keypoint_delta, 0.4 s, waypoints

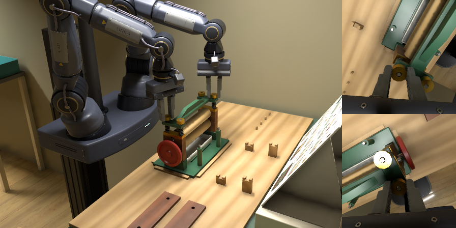R -35 487 1047, 0 100 -1, -82 0 -57, 23. L 131 487 1214, 0 100 0, -98 0 18, 23. Base. Camera 691, -2 42 91, 100 5 0

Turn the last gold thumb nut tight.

R499500500498500475504500524 L500500499518499516479499486 B500500500
